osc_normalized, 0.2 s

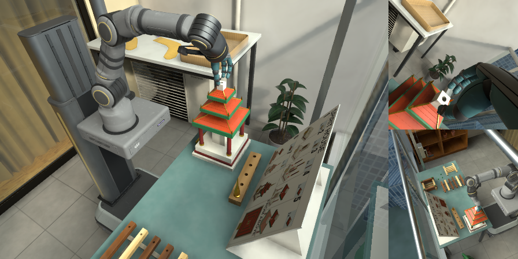R 470 116 313, -1 4 -100, 0 100 4, 33, tips 13 17 104, 18 62 105, 3 62 105. Camera 784 -498 708, -44 62 -66, 85 52 -8

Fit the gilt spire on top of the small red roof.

[0.043, -0.051, 0.109, -0.001, -0.001, -0.058, 0.19, 0.000, 0.000, 0.000, 0.000, 0.000, 0.000, 0.000, 0.000, 0.000]
